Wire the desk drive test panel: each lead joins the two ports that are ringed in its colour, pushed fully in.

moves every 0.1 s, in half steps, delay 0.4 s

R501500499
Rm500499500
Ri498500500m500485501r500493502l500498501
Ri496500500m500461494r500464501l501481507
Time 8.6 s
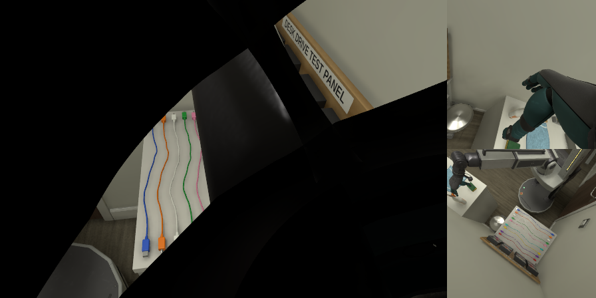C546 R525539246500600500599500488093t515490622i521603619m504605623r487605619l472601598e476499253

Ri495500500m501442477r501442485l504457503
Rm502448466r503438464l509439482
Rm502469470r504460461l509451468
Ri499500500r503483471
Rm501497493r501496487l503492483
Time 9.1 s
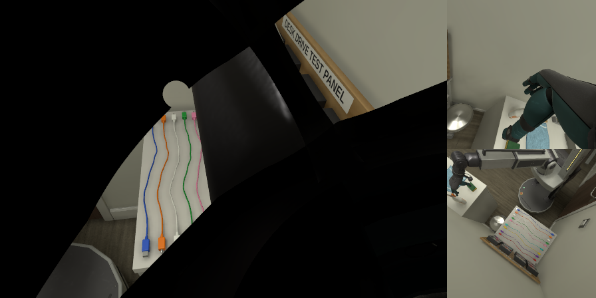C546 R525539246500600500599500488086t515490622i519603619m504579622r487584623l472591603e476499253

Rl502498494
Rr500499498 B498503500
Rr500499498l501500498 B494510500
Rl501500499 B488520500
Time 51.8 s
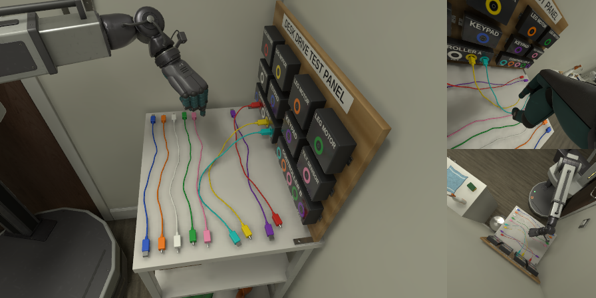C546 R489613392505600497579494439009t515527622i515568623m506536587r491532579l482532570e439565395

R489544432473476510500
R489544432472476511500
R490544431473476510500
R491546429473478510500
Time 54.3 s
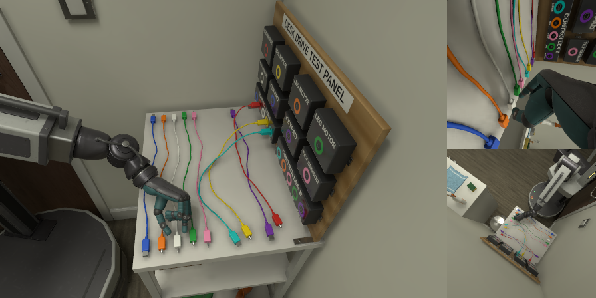C546 R479654325510564424599503516009t515527622i515568623m506536587r491532579l482532570e425607353

hold
Rt500502501i500496500
Rt500506500i501494499
Rt500509500
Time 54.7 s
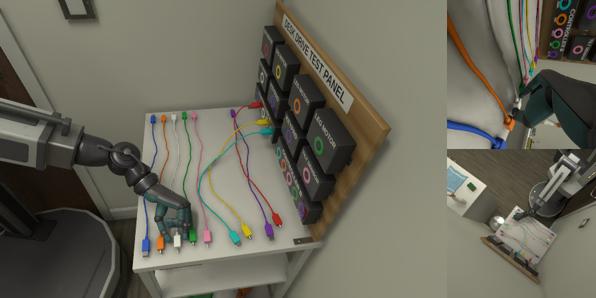C546 R479658323510564424599503516009t515528621i515568623m506536587r491532579l482532570e425610352

Rt500505500
Rt500499500i499503501
Rt501503498i500499500m500500499r500499498
Rt501510496i501493499m500498496r500499496l501499497
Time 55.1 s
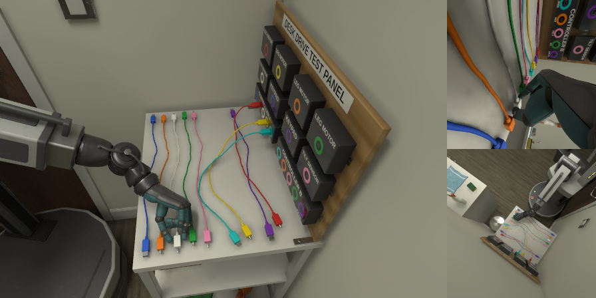C546 R479658323510564424599503516004t515531622i516563622m506536587r491532579l482532570e425611352

Rt502515495i502487497l501499496
Ri502487497m500498496r500499496l502499496
Rt501514496i502485497m500498496r500499496l502499496
Rm500498496r500499496l501500496
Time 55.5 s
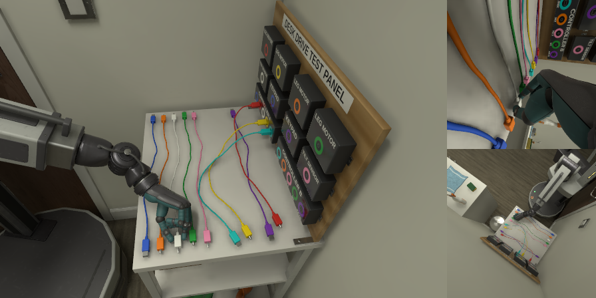C546 R479658323510564424599503516001t515534621i515564622m506536586r491531578l482532570e425611352

Rm500499496r500499496l501499496
Ri502487497m501499496r500499496l501499496
Rt502516494i502488497m501499496r500499496l501500496
Rm500499496r500499496
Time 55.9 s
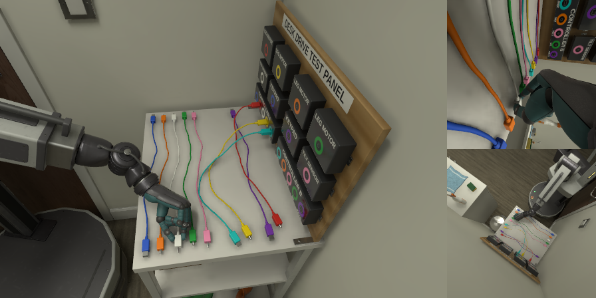C546 R479658323510564424599503516000t515536621i516562622m506533581r492530574l484531565e425611352

Rm500499496r500499496
R500502497m500500496r500500496l500500498
hold
R501502499
Rt503516494m500501498r500500497
